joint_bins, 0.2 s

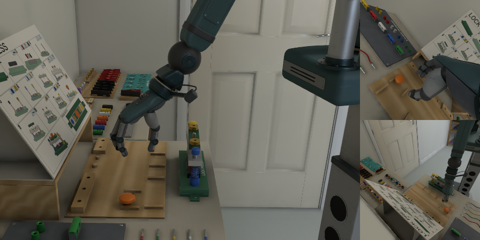R joints -89 50 102 -8 0, 57 598 135, 0 -1 -100, 1 100 -1, 48, tips 15 15 124, 24 78 125, 7 78 125. Torso joints 770. Base. Camera -808 759 558, 89 -27 -37, -28 -96 3

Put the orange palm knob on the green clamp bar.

123 152 104 128 129 128 128 128 128 128 128 128 128 128 128 128 128 128 128
